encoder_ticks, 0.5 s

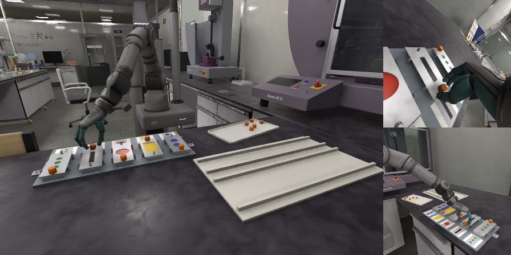R joints 23 29 -7 101 126 -29 -94, 481 -303 841, 2 -7 -100, 34 -94 7, 27, tips 12 20 104, 18 59 105, 3 59 105. Torso joints 460. Base. Camera 1146 -219 1112, -87 34 -35, 37 93 -1
2306,2380,1974,3193,3481,1717,978,27,12,20,104,18,59,105,3,59,105,460,0,0,2048

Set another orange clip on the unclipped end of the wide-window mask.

2250,2270,2015,3279,3473,1666,995,27,12,20,104,17,59,106,3,59,105,460,0,0,2048
